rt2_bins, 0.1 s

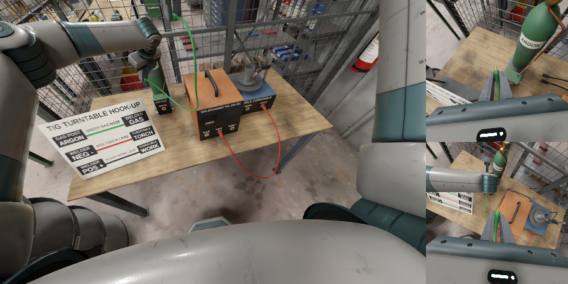R 627 14 595, 45 12 -88, 45 -89 11, 15. L 846 224 307, 42 42 -81, 71 -70 0, 14. Base. Head -9 55. Camera 128 -11 706, 56 -9 -82, -16 -99 0

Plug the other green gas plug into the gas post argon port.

0 123 128 109 128 130 125 254 127 126 121 130 131 123 255 128 128 128 128 128
